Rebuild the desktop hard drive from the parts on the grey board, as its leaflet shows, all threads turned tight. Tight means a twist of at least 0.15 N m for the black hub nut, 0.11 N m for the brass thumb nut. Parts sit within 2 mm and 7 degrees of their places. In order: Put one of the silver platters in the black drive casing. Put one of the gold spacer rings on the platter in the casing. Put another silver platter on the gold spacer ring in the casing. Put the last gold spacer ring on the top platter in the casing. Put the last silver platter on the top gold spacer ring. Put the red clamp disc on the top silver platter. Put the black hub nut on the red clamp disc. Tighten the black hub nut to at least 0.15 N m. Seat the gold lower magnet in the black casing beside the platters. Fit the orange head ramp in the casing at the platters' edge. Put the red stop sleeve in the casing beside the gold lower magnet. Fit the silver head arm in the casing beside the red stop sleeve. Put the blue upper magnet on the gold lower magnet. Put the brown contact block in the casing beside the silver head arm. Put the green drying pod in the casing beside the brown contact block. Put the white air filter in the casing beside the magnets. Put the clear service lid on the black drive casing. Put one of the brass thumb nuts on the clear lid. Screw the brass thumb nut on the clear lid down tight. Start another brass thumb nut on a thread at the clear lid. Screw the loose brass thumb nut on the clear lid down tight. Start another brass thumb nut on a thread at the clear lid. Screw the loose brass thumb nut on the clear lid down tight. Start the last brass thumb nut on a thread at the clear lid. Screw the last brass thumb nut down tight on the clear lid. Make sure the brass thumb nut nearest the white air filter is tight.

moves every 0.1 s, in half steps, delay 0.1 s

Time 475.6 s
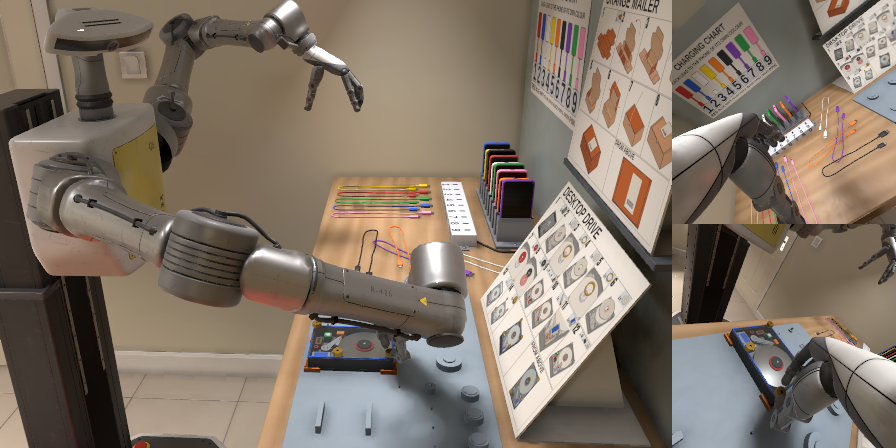C522 R521655477499600504463496593007t517534623i519568624m507548571r489545563e464584419 L497584638500600500400500509103t509510633i525388635m506387635r489387631e399546687

R500502500497372502500m500500505r500499505
R500502500496372501500r500499503e557472600
R503502500496374501500r500499502
R502500499497374500500e530448570
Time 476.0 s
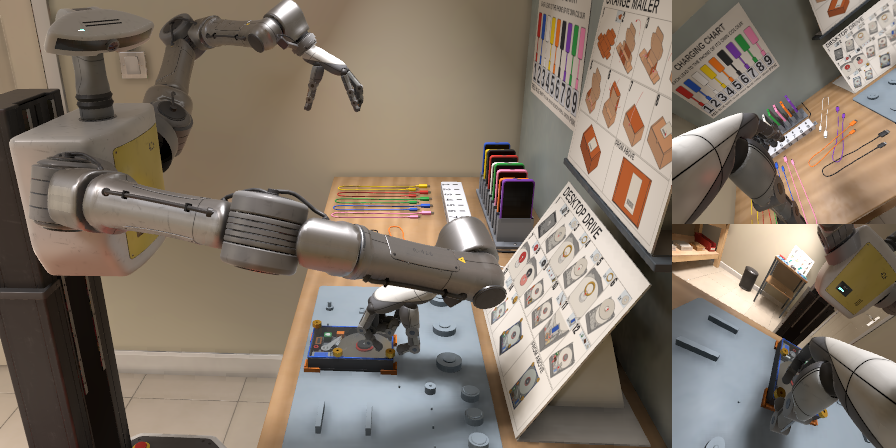C522 R520655478496600503402496518011t517532623i518571624m507547579r489544570e478583439 L497584638500600500400500509103t509510633i525388635m506387635r489387631e399546687

R502502499497374500500e518426561
R500500497497372500500
R501500494496372498500
R501502494497372500500
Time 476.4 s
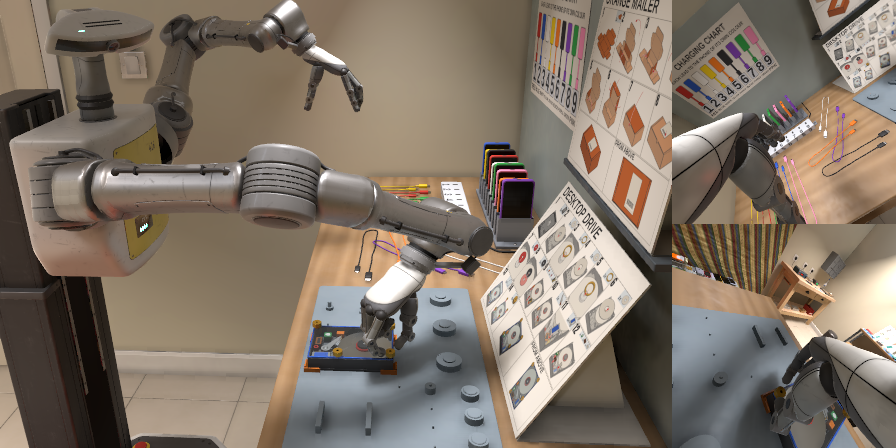C522 R520655478497600499424497435011t517532623i518571624m507547580r489543571e482571449 L497584639500600500400500509103t509510633i525388635m506387635r489387631e399546687

R501502494499374498500
R502502496500372500500
R502500496500372500500
R503500498499372498500
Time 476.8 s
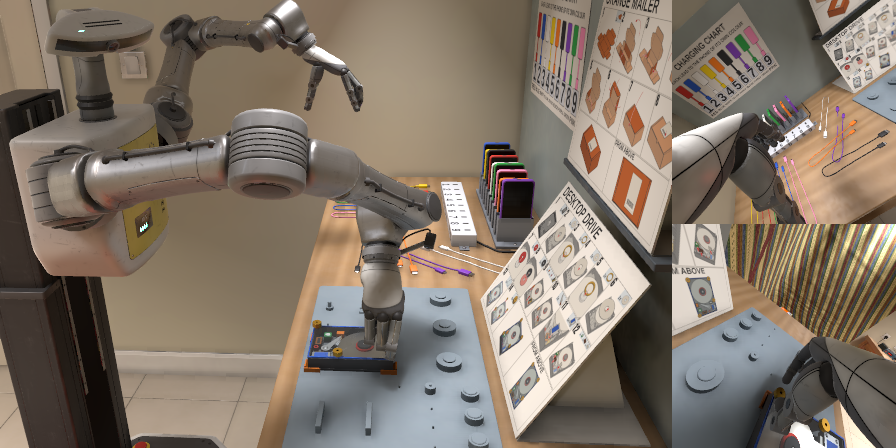C522 R520655477499600497492497400011t517532623i518571624m507547580r489543571e478560446 L497584638500600500400500509103t509510633i525388635m506387635r489387631e399546688

R502502496500374497500
R503502498502374499500
R503502498503374500500
R503502498503374500500e429476426
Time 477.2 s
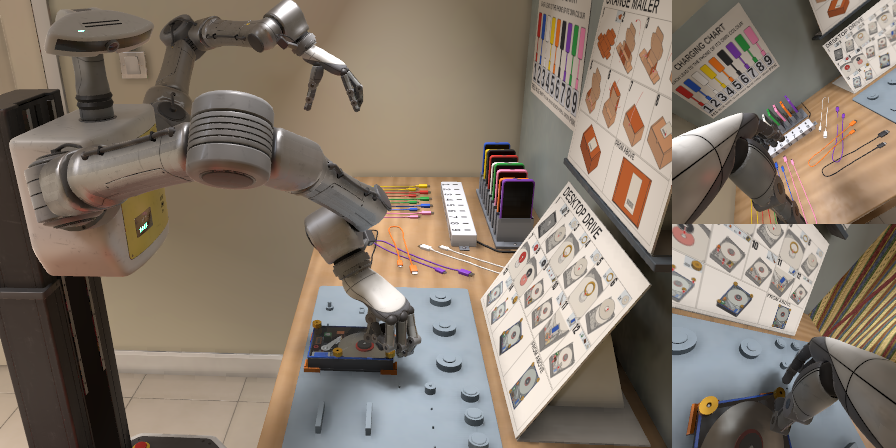C522 R520655477502600497573496432011t516532623i518571624m507547580r489543571e467553432 L497584638500600500400500509103t509510633i525388635m506387635r489387631e399546688

R502502496503384498500
R502502496503408498500
R502504499504428499500e484466502
R502506503504436502500e512434553
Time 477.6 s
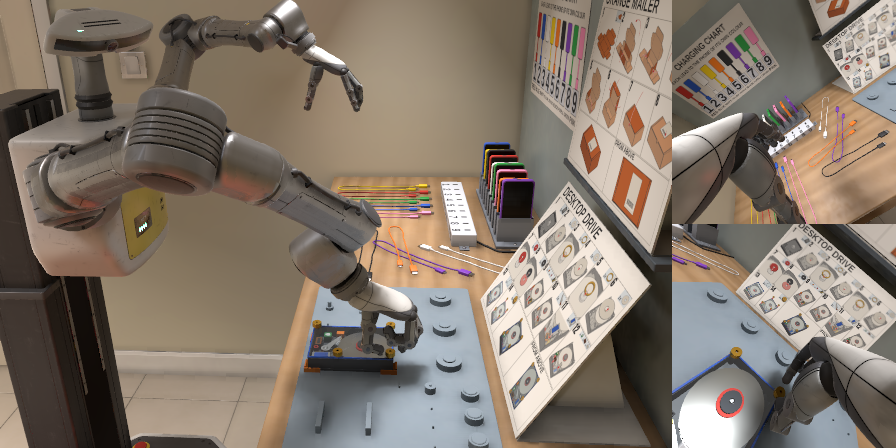C522 R521655477503600499600497508011t516532623i518571624m507547580r489543571e455549420 L496584638500600500400500509103t509510633i525388635m506387635r489387631e399546688

R504502499503446500500
R506498495503470498500
R505496494502490499500
hold
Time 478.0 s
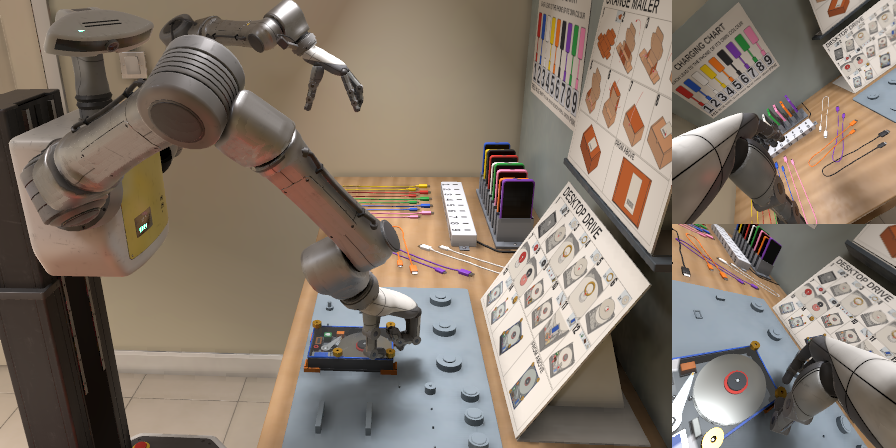C522 R521655477504600501588496548011t516532623i518571624m507547580r489543571e459537433 L497584639500600500400500509103t509510633i525388635m506387635r489387631e399546687

R504502495501500502500
hold
hold
Rt501504499i500497499
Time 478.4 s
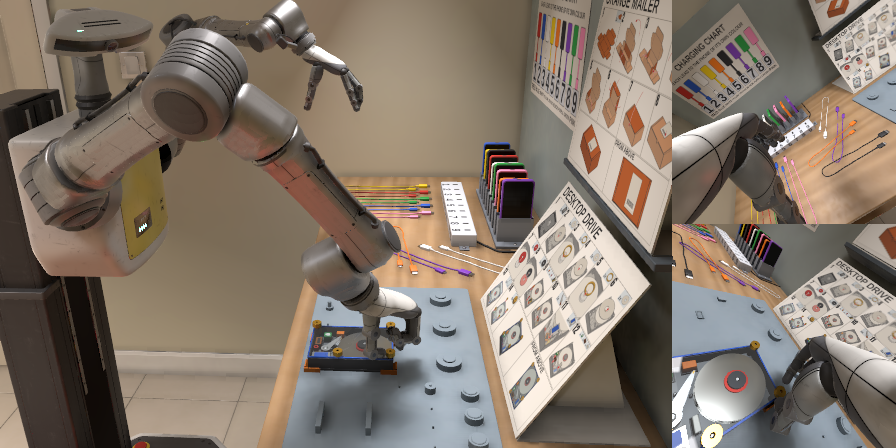C522 R521655477503600502587496548011t516532623i518571624m507547580r489543571e460536435 L497584638500600500400500509103t509510633i525388635m506387635r489387631e399546687

R502504499500504500500t501506500i500494500
R500506500501524502500e473546428
R502504496501546502500t501505500i500495500e469566416
R507498492499560498500t501506500i501494500
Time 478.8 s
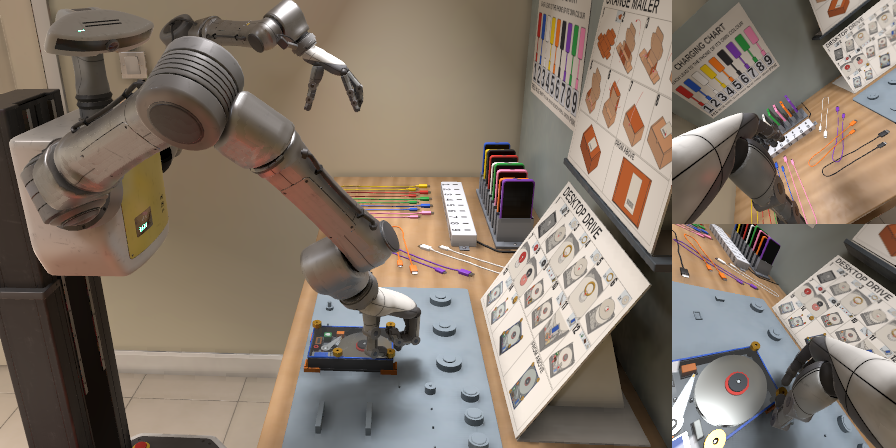C522 R520656478502600502590497543004t517536623i518566624m507547580r489543571e458540429 L497584639500600500400500509103t509510633i525388635m506387635r489387631e399546687

R505498496499568498500t500502499i500498499e505536484
R504500499499590498500t500505498i501495497m500500499r500500499e537516530
R504504502499612498500i501495497m500500497r500500497
R502506503497622500500t501507498i501495498e578514587
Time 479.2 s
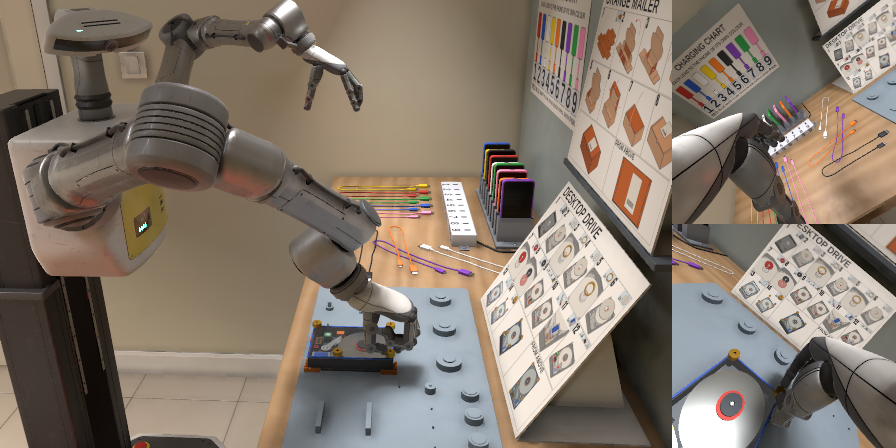C522 R521655476503600500600497494001t518538623i519563623m507547579r489543571e458549423 L496584638500600500400500509103t509510633i525388635m506387635r489387631e399546687

R502506503497626500500m500500497r500500497
R504506502497626500500t501508497i501495498m500500497r500500497
R504506502498626501500t501509497i501495498m500500497r500500497e563534590
R504506502498626501500t501510496i501494497m500500497r500501497
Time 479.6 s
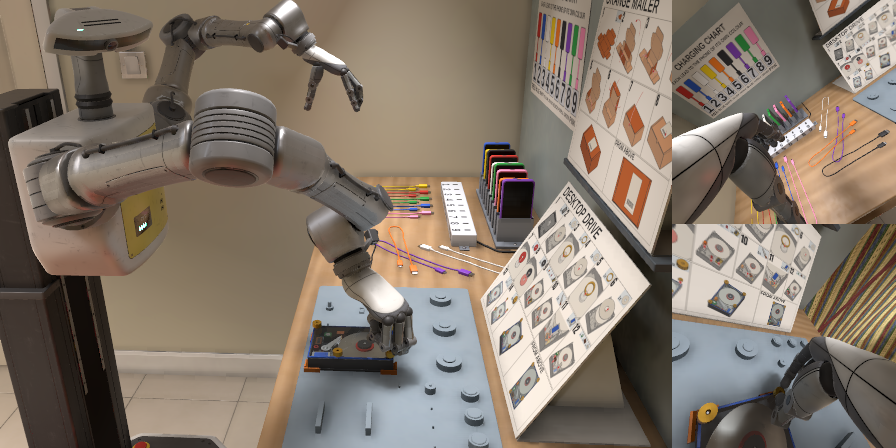C522 R520655477503600498567496426001t517537623i519562623m507547576r489543568e471554437 L497584639500600500400500509103t509510633i525388635m506387635r489387631e399546687

R504506502498628501500t501511496m500500497r500501497
R506506501498628501500t501512496i501492496m500500497
R506506501500626500500t501512496m500500497r500501498
R506506501500626500500t501512496m500501497r500501498
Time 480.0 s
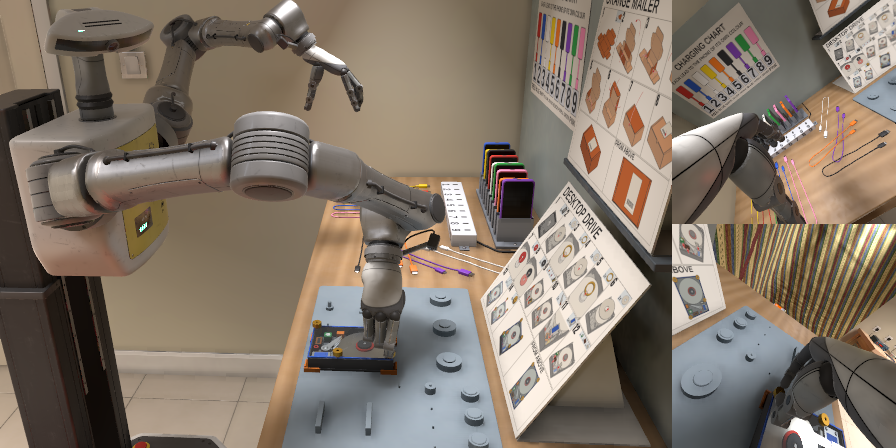C522 R520655477499600496473496404001t518538623i519562623m507547572r489544563e480564448 L497584639500600500400500509103t509510633i525388635m506387635r489387631e399546688

R507506500500626500500e510552507
R506506498500626500500t501511496m500501498r500501498
R506506498500626500500
R506506498502626499500
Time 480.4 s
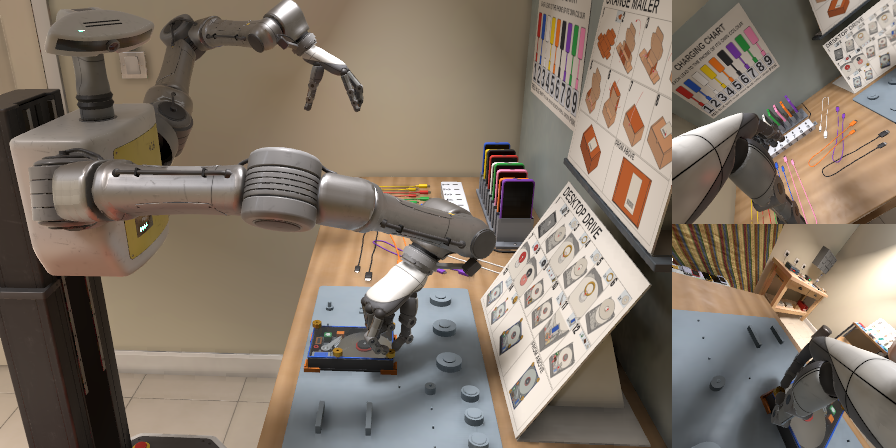C522 R520655478496600498408496460001t518538623i519563624m507548569r489545561e482576448 L497584638500600500400500509103t509510633i525388635m506387635r489387631e399546687

R505506496502626499500
R503508498500628500500
R505508496500628500500
R502506496502626499500
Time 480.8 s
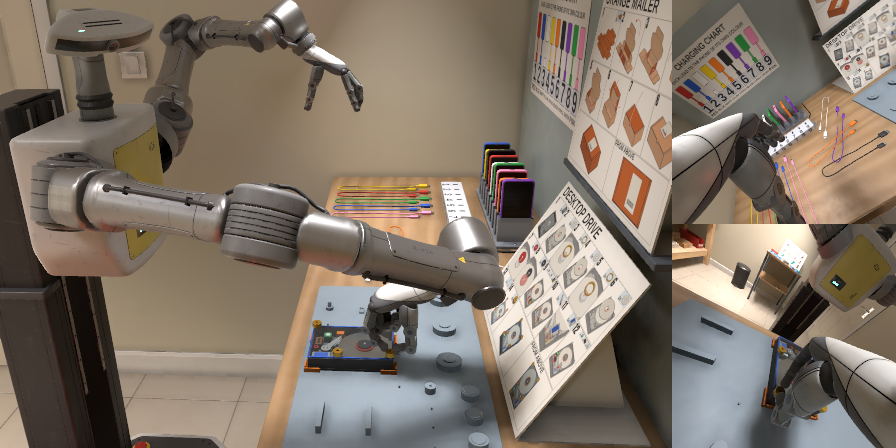C522 R521655478496600501411496546001t518538623i519563624m507548568r489546560e476583435 L497584638500600500400500509103t509510633i525388635m506387635r489387631e399546687

R502506496502628499500
R502506496502628499500
R502506496502628499500
R502506496503628498500
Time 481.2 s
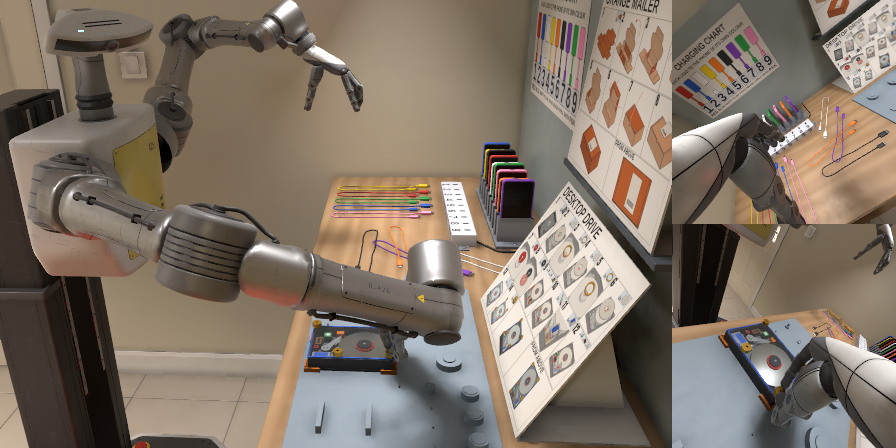C522 R521655477499600502480498598001t518538623i519563623m507548568r489546560e460581415 L496584638500600500400500509103t509510633i525388635m506387635r489387631e399546687

R500506497503620498500e445428466
R502506499506578498500
R503504500504532499500
hold
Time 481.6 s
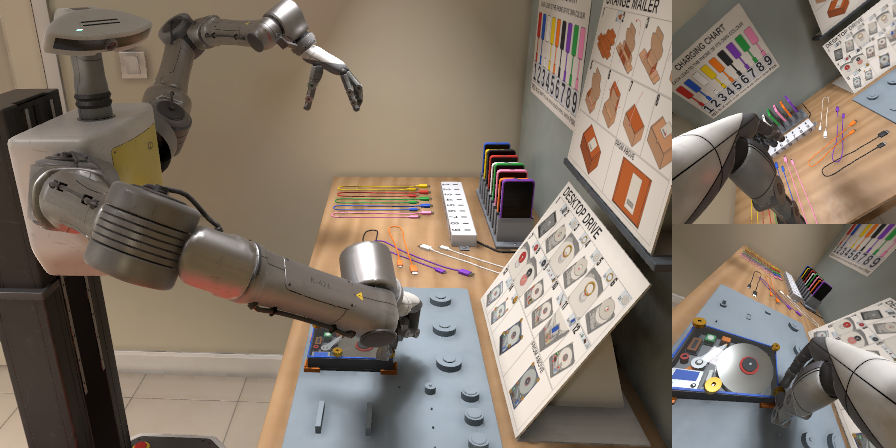C522 R521655477501600502551498586001t518538623i519563624m507548568r489546560e448571406 L496584638500600500400500509103t509510633i525388635m506387635r489387631e399546687

hold
Rt501508497i502493496
R503504498500492500500t500503499i500497499
R504504499500452500500t500499500i500501500
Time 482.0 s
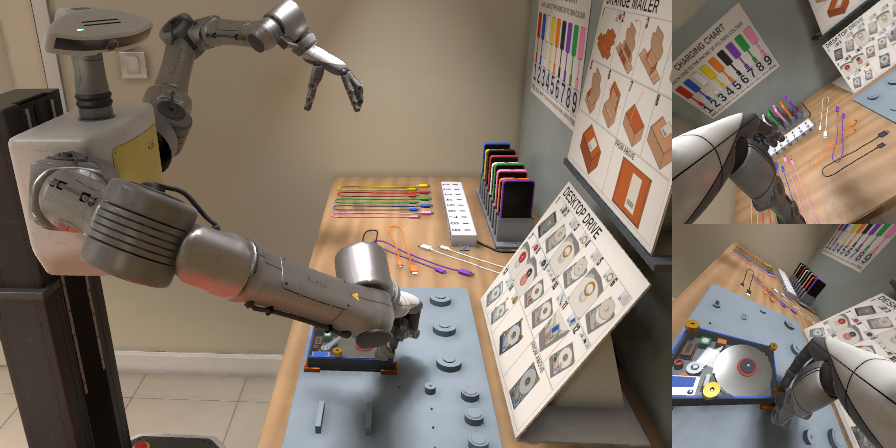C522 R521655477502600503556496583001t518538623i519563624m507548568r489546560e447571406 L497584638500600500400500509103t509510633i525388635m506387635r489387631e399546687

R504502499500406500500
R504502499500380500500t500498500i500502500
R506502501501372502500t500497500i500502500m500500501r500500501e588534574
R504502502501372502500t499495500i499505500m500499506r500498505 Le483498498
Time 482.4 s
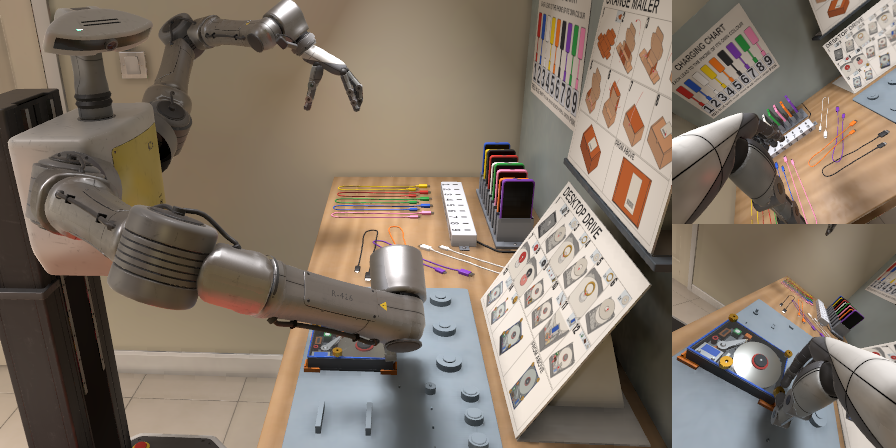C522 R521655477500600503505497600002t517537623i519564624m507548568r489546560e454580410 L496584638500600500400500509103t509510633i525388635m506387635r489387631e399546687

R502502503501372502500t499494499i499506500m500498508r500499506
R501504502498372501500m500498508r500499506
R501502502496374501500m500500506r500499506
R502502499496374501500m500501504e562476603
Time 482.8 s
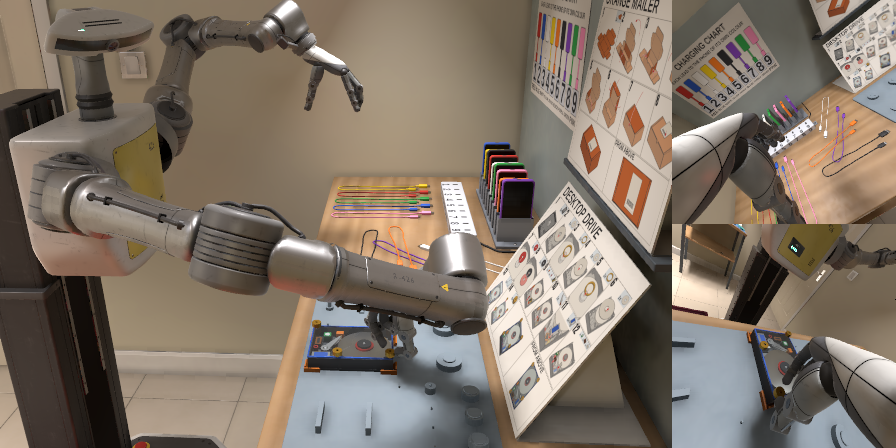C522 R521655478498600505425495566010t517532622i518570624m507546576r489545566e471585428 L497584639500600500400500509103t509510633i525388635m506387635r489387631e399546688

R502502499496372501500m500500502r500499503 Le482494496
R502502499496372501500m500500502e534452579
R499504498496372501500r500500501
R503498498497372500500
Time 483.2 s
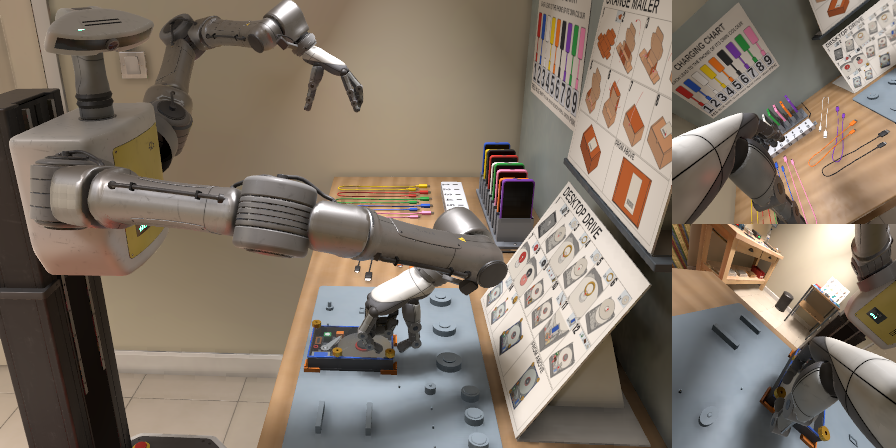C522 R520655478496600501401496483012t516531622i518571624m507546579r489543571e480580444 L496584638500600500400500509103t509510633i525388635m506387635r489387631e399547688

R502500496497374500500
R501500494497374500500
R501502494499374498500
R502502496499374498500
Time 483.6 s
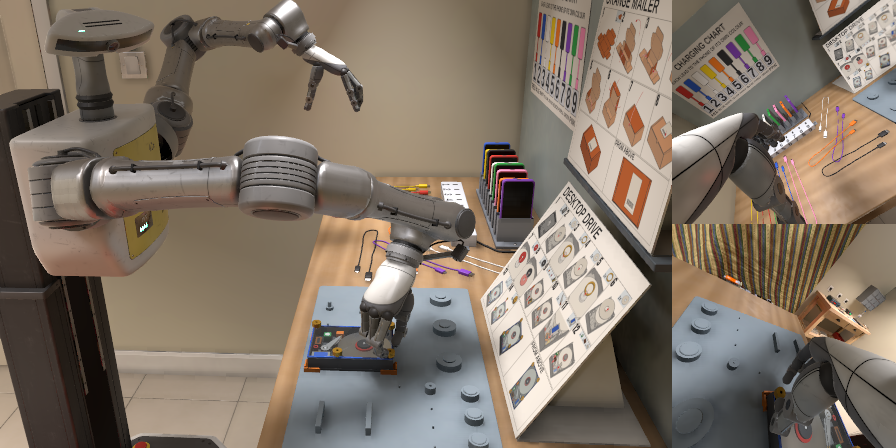C522 R520655478497600497452496413012t516531622i518571624m507547580r489543571e481569448 L497584638500600500400500509103t509510633i525388635m506387635r489387631e399547688

R502502496499372498500e471436472
R504500495499372498500
R504500495502372499500
R502502496502374499500e443460430
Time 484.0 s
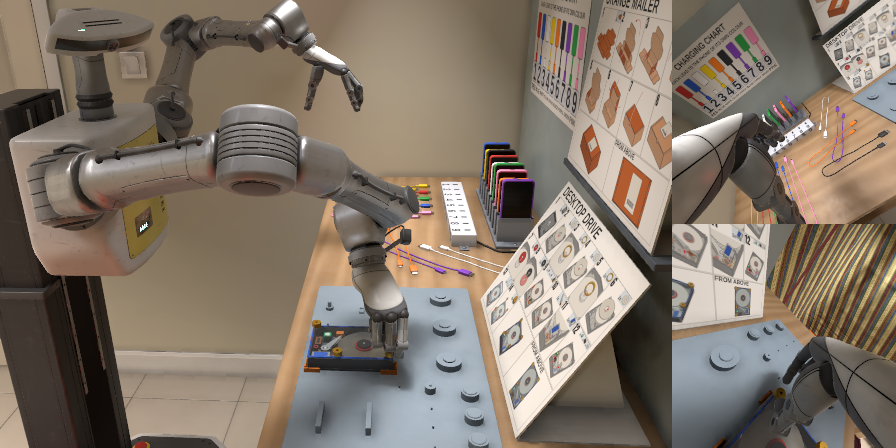C522 R520655477500600496528496404012t516531622i518571624m507547580r489543571e475558441 L497584638500600500400500509103t509510633i525388635m506387635r489387631e399546688

R502502496502374499500
R503502498502372499500e429472426
R503502498503378500500
R500500497503408500500
